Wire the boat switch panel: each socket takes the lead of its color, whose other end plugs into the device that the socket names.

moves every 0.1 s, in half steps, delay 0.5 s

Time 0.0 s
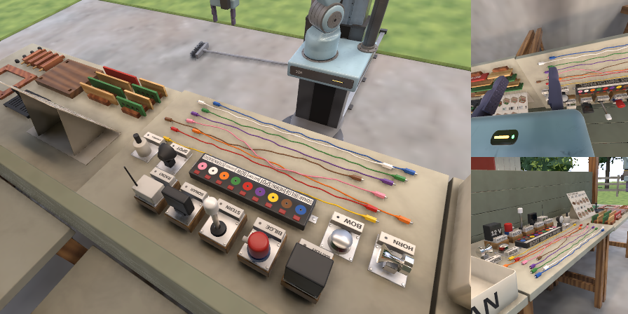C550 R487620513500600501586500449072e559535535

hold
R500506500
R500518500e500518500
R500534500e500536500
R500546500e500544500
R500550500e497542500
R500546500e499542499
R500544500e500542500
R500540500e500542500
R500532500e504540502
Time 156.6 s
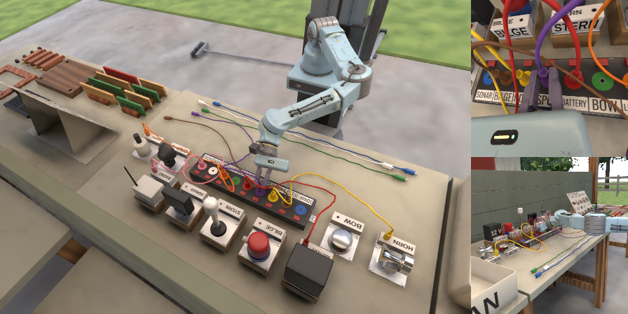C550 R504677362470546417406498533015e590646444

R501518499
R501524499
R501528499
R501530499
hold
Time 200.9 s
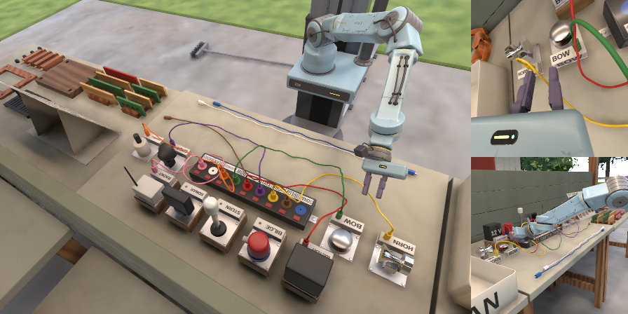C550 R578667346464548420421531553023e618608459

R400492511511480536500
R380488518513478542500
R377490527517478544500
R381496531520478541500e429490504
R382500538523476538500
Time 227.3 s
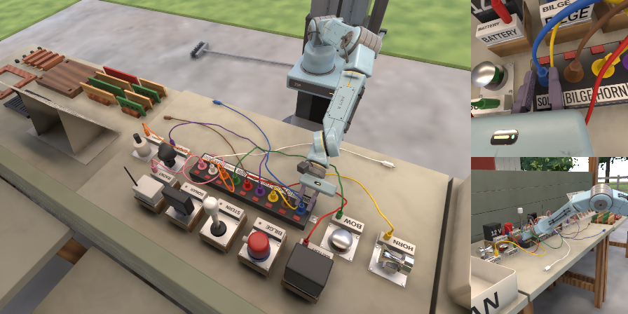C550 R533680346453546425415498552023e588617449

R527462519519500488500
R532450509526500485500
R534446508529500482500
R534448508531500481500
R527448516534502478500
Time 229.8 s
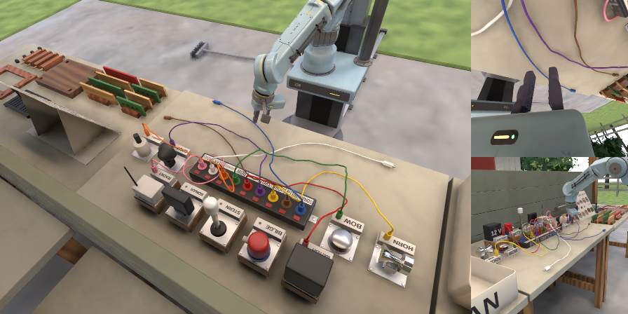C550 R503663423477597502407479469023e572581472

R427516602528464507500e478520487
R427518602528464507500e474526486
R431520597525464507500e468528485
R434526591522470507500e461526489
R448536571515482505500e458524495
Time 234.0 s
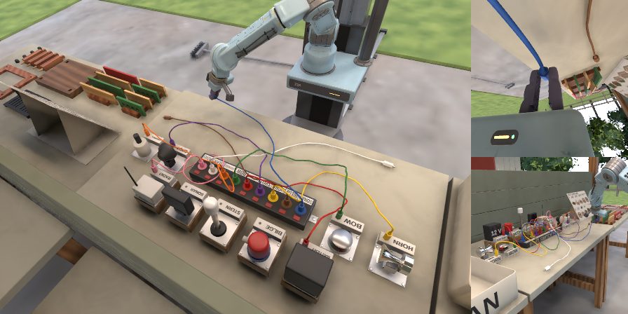C550 R462671467465593511432483428014e553588472

R485464393456532493500
R484466391456534493500
R484470391458534495500
R482470393458532495500
R479472393456532493500
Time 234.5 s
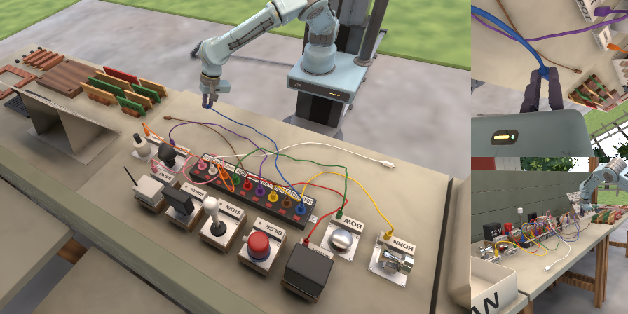C550 R459660439470594484414466463013e549588474

R477474392456532493500
R474476392458532495500
R474480392458534495500
R476492401458532495500
R477504411458532495500
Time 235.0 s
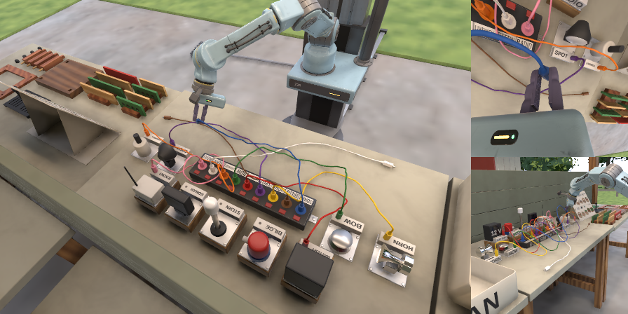C550 R456651410466584458406465505013e543595471

R479534425458532495500
R478564439461530495500
R481578458475520499500
R486576478
R492558488
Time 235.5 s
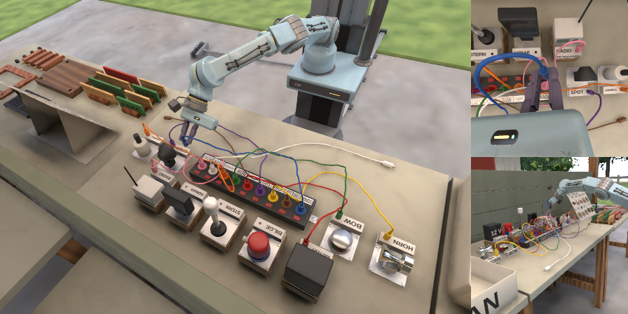C550 R449645380454565440413483547013e533618464

R495540494
R497522497
hold
R499502501
hold
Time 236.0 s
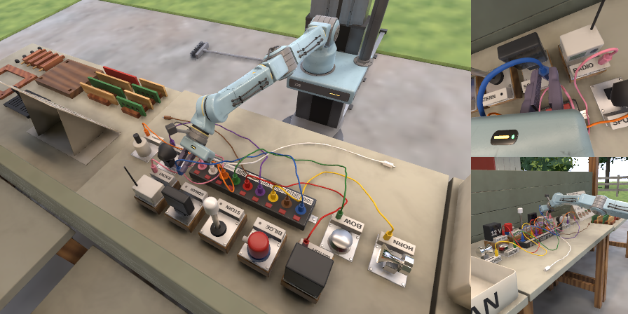C550 R446660368445553435423498564013e528636463

hold
R506510495496500501500
R512520489494500502500
R513522491496500504500
R501516499
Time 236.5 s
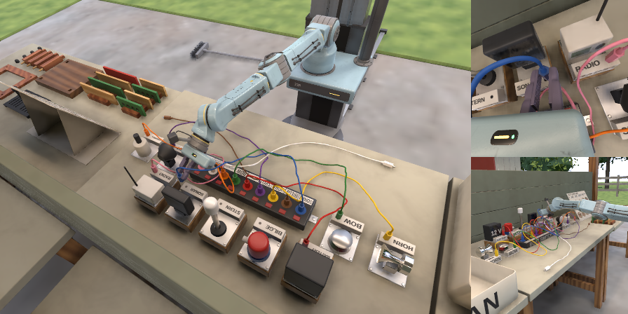C550 R445666367445553435423498564013e524642464

R501512499
R500514500
R500516500
R499522501
R499522501
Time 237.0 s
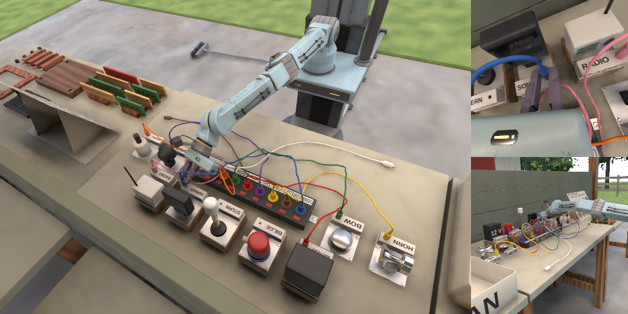C550 R447669366444549433423498564013e530639460

R499520501
hold
hold
R499524501
R500530500
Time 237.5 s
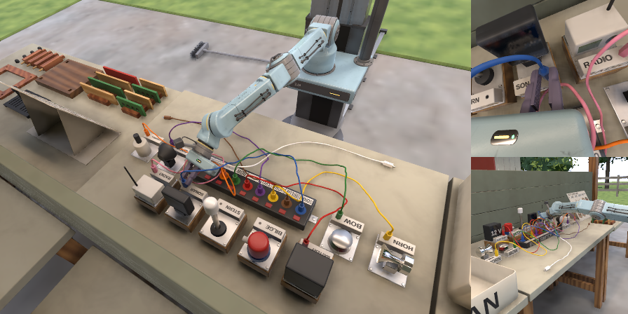C550 R447671366444548433423499563013e531640460

R500534500
R499536501
R499536501
R499536501
R500528500506500498500
hold
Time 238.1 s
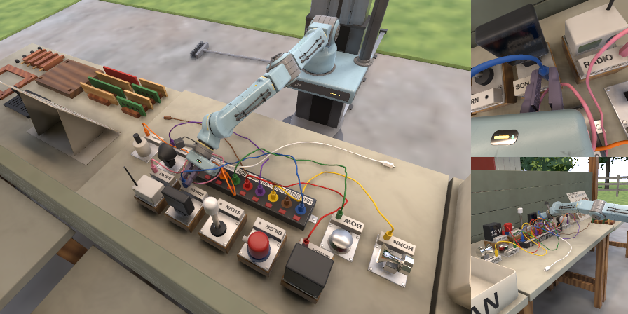C550 R447671366443547432423499564013e531640460

hold
R500522500
R500514500
R500506500
R500500500
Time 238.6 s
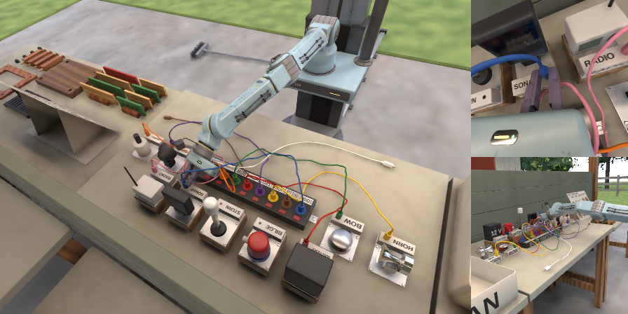C550 R447672366443547432423499564013e531641460

R500498500
hold
hold
R501498501500500500510
hold
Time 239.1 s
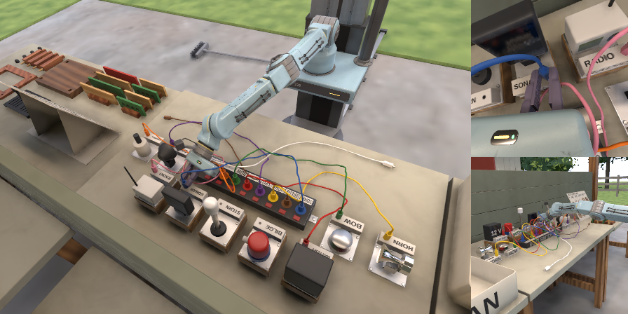C550 R447672365444549433423498564013e531641460

hold
hold
R500502500
R498502504
R502498511
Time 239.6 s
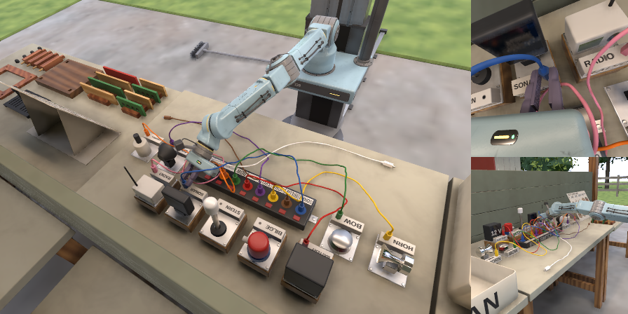C550 R447672366444549434423498564016e531641460

R514494522
R521490527504498502500
R507484532515488511500
R490476533526478520500
R481470536533472525500
